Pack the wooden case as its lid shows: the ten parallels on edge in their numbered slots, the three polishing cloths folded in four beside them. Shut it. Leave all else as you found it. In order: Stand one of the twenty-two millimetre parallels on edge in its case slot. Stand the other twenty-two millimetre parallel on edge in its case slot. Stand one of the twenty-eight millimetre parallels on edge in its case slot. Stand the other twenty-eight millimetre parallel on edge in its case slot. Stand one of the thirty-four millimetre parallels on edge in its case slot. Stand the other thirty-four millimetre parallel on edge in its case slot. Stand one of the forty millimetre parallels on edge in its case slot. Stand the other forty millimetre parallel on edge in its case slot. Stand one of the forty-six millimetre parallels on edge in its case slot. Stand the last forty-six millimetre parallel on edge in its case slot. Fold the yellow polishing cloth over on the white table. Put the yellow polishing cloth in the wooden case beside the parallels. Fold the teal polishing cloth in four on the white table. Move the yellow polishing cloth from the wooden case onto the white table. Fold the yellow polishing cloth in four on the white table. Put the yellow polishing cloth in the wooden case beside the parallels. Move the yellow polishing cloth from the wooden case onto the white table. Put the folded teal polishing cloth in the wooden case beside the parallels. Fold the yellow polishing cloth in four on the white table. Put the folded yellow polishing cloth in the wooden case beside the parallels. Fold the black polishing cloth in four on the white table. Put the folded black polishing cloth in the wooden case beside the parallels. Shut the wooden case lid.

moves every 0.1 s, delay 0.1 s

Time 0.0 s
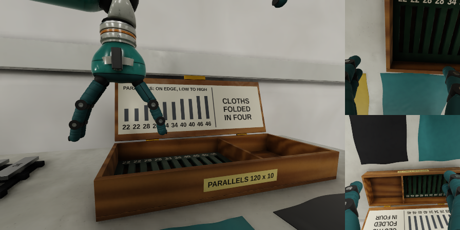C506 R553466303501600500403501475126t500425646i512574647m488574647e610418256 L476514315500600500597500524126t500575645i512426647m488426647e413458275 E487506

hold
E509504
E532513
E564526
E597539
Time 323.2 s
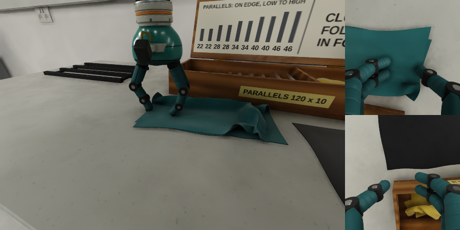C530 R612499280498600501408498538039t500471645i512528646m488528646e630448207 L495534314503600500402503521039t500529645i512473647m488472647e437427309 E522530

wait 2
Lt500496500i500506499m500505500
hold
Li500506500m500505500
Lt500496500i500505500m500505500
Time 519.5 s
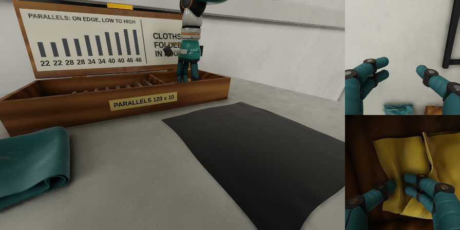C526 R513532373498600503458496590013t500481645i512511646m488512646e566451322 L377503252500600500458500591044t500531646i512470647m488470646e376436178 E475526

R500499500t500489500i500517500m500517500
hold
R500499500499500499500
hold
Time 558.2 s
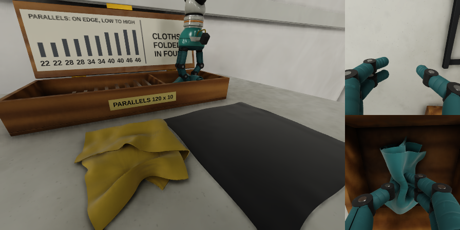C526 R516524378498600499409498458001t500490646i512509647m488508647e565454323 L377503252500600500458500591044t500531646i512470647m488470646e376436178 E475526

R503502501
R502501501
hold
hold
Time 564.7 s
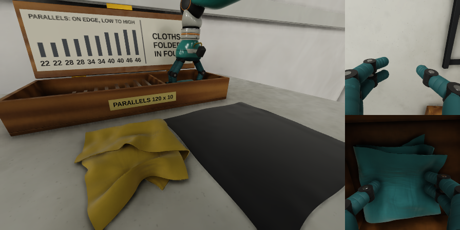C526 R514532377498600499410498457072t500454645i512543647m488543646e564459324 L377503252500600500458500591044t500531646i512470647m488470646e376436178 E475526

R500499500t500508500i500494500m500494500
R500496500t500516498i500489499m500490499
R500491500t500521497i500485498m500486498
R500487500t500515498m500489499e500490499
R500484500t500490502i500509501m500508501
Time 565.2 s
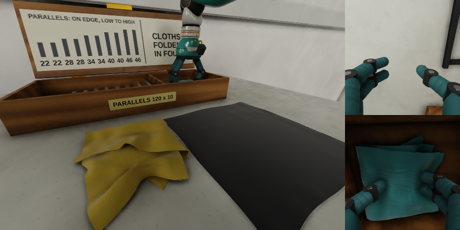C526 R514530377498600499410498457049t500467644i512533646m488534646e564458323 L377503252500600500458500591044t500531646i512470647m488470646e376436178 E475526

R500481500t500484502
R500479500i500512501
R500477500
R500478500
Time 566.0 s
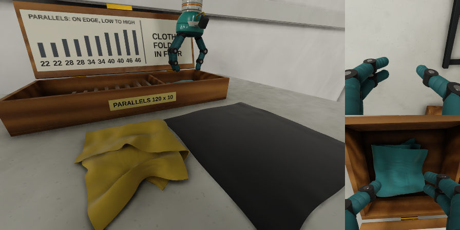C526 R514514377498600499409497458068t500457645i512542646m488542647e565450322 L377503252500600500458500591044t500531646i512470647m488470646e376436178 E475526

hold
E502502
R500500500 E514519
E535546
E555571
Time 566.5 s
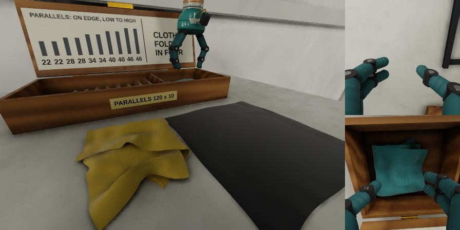C526 R514514377498600499409497458068t500457645i512542646m488542647e565450322 L378503252500600500458500591044t500531646i512470647m488470646e376436178 E476527

E562579
E551566
hold
hold
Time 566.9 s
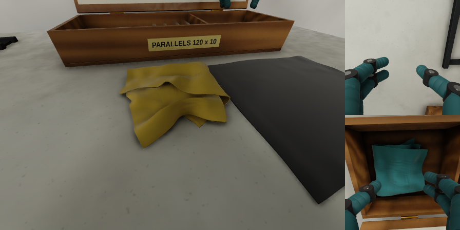C543 R547509371497600499402497479068t500457645i512542646m488542647e584445306 L386499280500600500479500598044t500531646i512470647m488470646e368432208 E489544

hold
hold
hold
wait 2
R499499499
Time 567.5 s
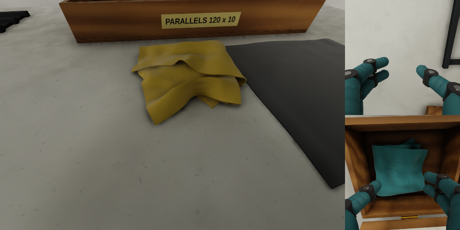C547 R556507371497600499401497486068t500457645i512542646m488542647e589443304 L389497291500600500486500599044t500531646i512470647m488470646e367429221 E492548

R497497498500502500500
R494493494500504500500
R490490488500507500500
R485486484500510500500
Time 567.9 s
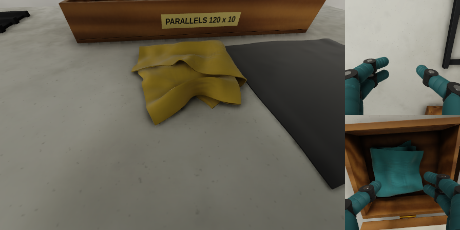C547 R554505369497600500401497490068t500457645i512542646m488542647e590442303 L389497291500600500486500599044t500531646i512470647m488470646e366429221 E492548

R482485480500512500500t500501500i500499500m500499500e505484494
R481488477500514500500t500505500i500496500m500496500
R482493475499516500500t500503500i500497500m500497500
R482497474499517500500t500510499i500493499m500493499
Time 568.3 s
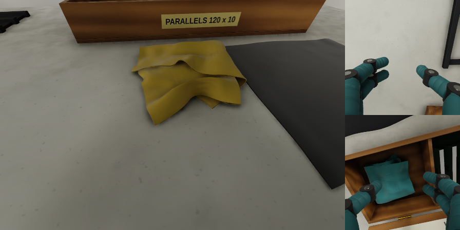C547 R546500360498600501401497510064t500459645i512540646m488540647e592436301 L389497291500600500486500599044t500531646i512470647m488470646e367429221 E492548

R482499474499518500500t500502500i500497500m500497500
R481500473499518500500t500507500i500494500m500494500
R481500472499518500500t500499501i500500501m500500501
R481499472500519500500t500504500i500497500m500497500
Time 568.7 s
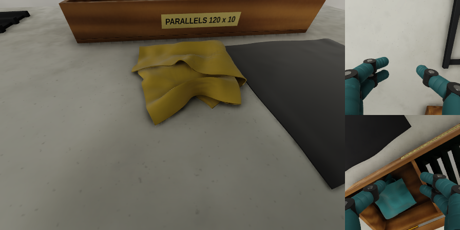C547 R538499348498600501407498536053t500465645i512535646m488535646e594433299 L389497291500600500486500599044t500531646i512470647m488470646e366429221 E492548

R481500472500519500500t500500501i500500501m500499500e499490497
R481501472499519500500t500505499i500496499m500496499
R481500472499519500500t500502500i500497500m500497500
R481500473500518500500t500506499i500496500m500496500
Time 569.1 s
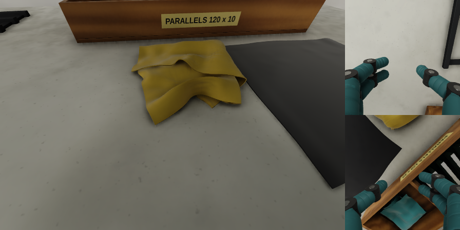C547 R529499336498600502421498561048t500468645i512533646m488533646e594430298 L389497291500600500486500599044t500531646i512470647m488470646e366429221 E492548

R481500473500518500500t500512498i500491499m500491499
R481500472499519501500t500502500i500498500m500498500
R482501473499519501500t500508499i500492499m500493499
R482503473500519500500t500495502i500501501m500501501e487491502
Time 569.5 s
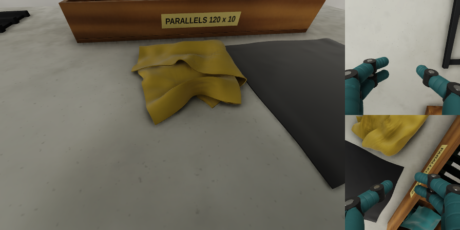C547 R521499324498600502441497581035t500475644i512527646m488527646e591427298 L389497291500600500486500599044t500531646i512470647m488470646e366429221 E492548

R482505473500519500500t500496501e485490502
R483508472499519500500
R485510474499519500500
R485512474500519500500
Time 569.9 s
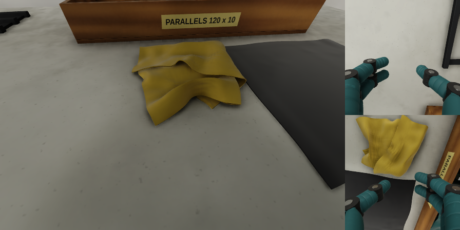C547 R513502312499600502466497594039t500471646i512528647m488527647e585424299 L389497291500600500486500599044t500531646i512470647m488470646e367429221 E492548

R485512474500518500500
R485511474499518500500
R485511474500519500500
R485512474500519500500
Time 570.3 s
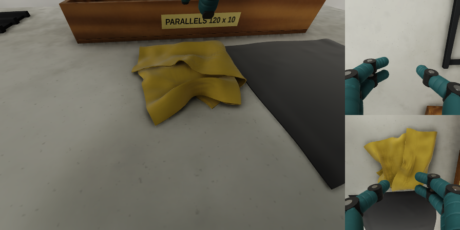C547 R506507301500600503493497600040t500471646i512528647m488528647e577423301 L389497291500600500486500599044t500531646i512470647m488470646e367429221 E492548

R485512475500518500500e474496503
R487510478500516500500
R490508483500513500500
R494506489499508500500
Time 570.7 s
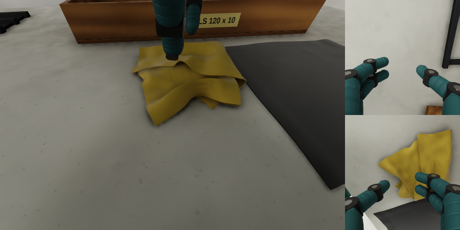C547 R500512290501600503518497598040t500471646i512528647m488528647e566422303 L389497291500600500486500599044t500531646i512470647m488470646e367429221 E492548

R497502495499504500500
R498501498
hold
R500500500
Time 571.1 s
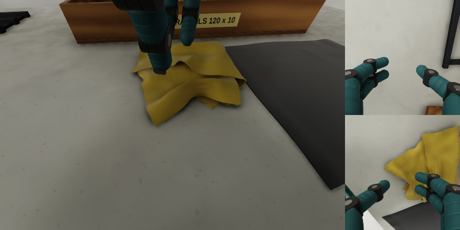C547 R499513288501600502524498597040t500471646i512528647m488528647e563422303 L389497291500600500486500599044t500531646i512470647m488470646e367429221 E492548

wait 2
R500501500
R500502500
R499506500501500500500
R498511500
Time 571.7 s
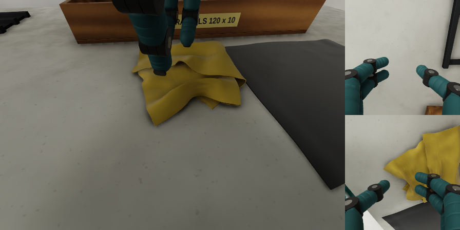C547 R499514288501600502524498597040t500471646i512528647m488528647e563422303 L389497291500600500486500599044t500531646i512470647m488470646e367429221 E492548

R498515499501500500500
R498517499502500500500
R498518499
R498517499501500500500
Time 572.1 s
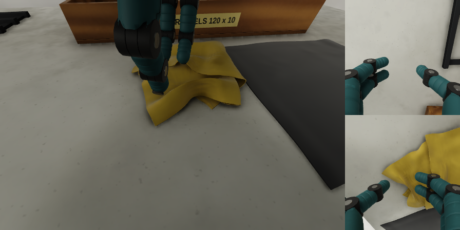C547 R498520288501600504524496597040t500471646i512528647m488528647e559425305 L389497291500600500486500599044t500531646i512470647m488470646e367429221 E492548

R499513500
R499510499501500500500e493503501
R499508500
R500506500
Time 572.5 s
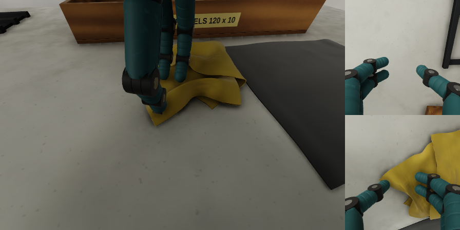C547 R497526288501600506524494597040t500471646i512528647m488528647e556429306 L389497291500600500486500599044t500531646i512470647m488470646e367429221 E492548

R500505500
R500505500
hold
hold
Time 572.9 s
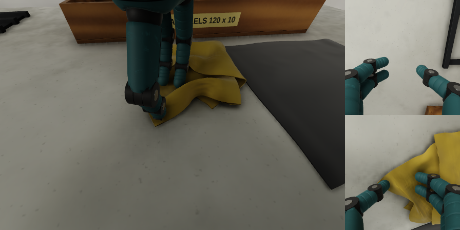C547 R497528288501600506524494597040t500471645i512528647m488528647e555430307 L389497291500600500486500599044t500531646i512470647m488470646e367429221 E492548

R500502500
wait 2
Rt500504501i500494500m500494500
hold
Rt500504500
Rt500506500i500494500m500494500
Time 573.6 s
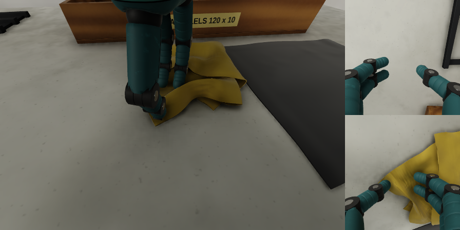C547 R497528287501600505524494597035t500473646i512525647m488524647e555430307 L389497291500600500486500599044t500531646i512470647m488470646e367429221 E492548

R501502501t500506500i500494500m500494500
Ri500494500m500494500
Rt500505500i500494500m500494500
Rt500506500i500494500m500494500
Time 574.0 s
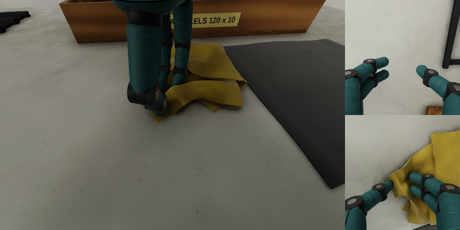C547 R497528288501600506524494597023t500478646i512518647m488518647e555430307 L389497291500600500486500599044t500531646i512470647m488470646e367429221 E492548

Ri500494500m500494500
Rt500505500i500494500m500494500
Rt500505500i500494500m500494500
Rt500505500i500494500m500494500
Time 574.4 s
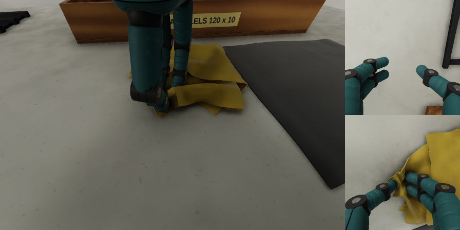C547 R497528288501600506524494597012t500484646i512512647m488512647e555430307 L389497291500600500486500599044t500531646i512470647m488470646e367429221 E492548

Rt500505500i500494500m500494500
Rt500506500i500493500m500494500
Rt500507499i500493499m500494499
Rt500502499i500498499m500493499
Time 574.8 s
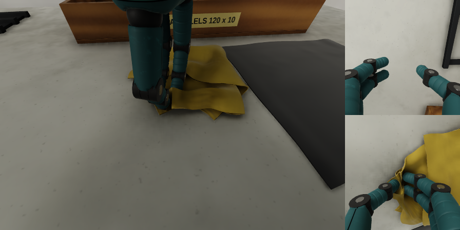C547 R497528288501600506524494597004t500487647i512509648m488507647e555430307 L389497291500600500486500599044t500531646i512470647m488470646e367429221 E492548

Rt500506497i500493497m500495498
Rt500510496i500491496m500493497
Rt500512495i500490496m500493496
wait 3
Rt500512495i500490496m500492497
R500501500
R500498500i500489496
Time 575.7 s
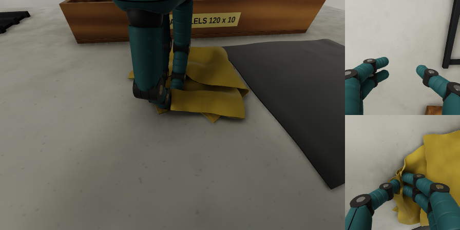C547 R497528288501600506524494597001t500488646i512507648m488505647e555430307 L389497291500600500486500599044t500531646i512470647m488470646e367429221 E492548

R500495500
R500492500m500491496
R500491501i500491496
R499489503
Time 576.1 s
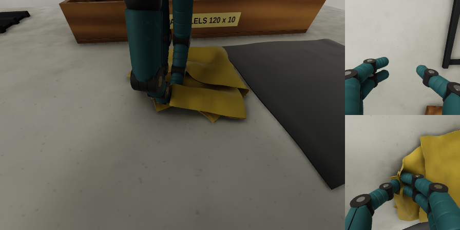C547 R497525288501600506524494597001t500488646i512506647m488506647e556429306 L389497291500600500486500599044t500531646i512470647m488470646e367429221 E492548

R498487504499498500500
R497484506499496500500
R496482507499495500500
R495481509499495500500
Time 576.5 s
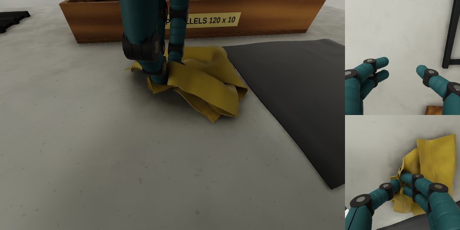C547 R496519290501600505520495598001t500488646i512506647m488506647e558426305 L389497291500600500486500599044t500531646i512470647m488470646e367429221 E492548

R495481509498494500500
R494480509498494500500e504490496
R494481510499494500500
R492480510500493500500
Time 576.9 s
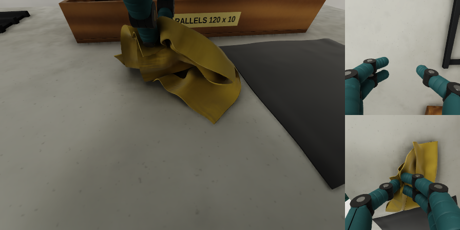C547 R494510294500600503511497599001t500488646i512506647m488506647e561422304 L389497291500600500486500599044t500531646i512470647m488470646e366429221 E492548

R492480510500492500500
R492480510500492500500
R491480510500492500500
R491480510500492500500
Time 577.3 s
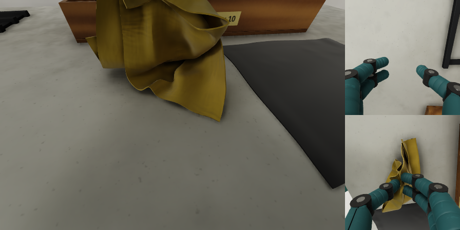C547 R490501298500600503500497600001t500488646i512506647m488506647e561420303 L389496291500600500486500599044t500531646i512470647m488470646e366429221 E492548

R491481510500492500500
R492484509500493500500
R494486508500494500500
R496491505
